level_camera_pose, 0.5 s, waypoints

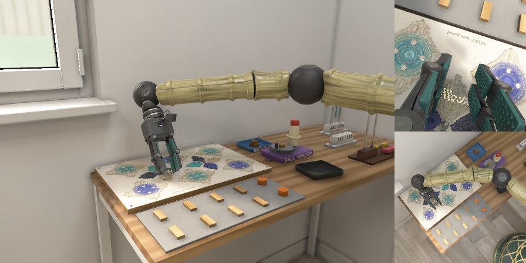R -84 330 812, 31 83 -47, -84 1 -54, 35. Base. Camera 390, 0 27 96, 100 0 0
R479582453531583453416501446035 B500500500

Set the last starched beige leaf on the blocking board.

R479585453531583453416500445032
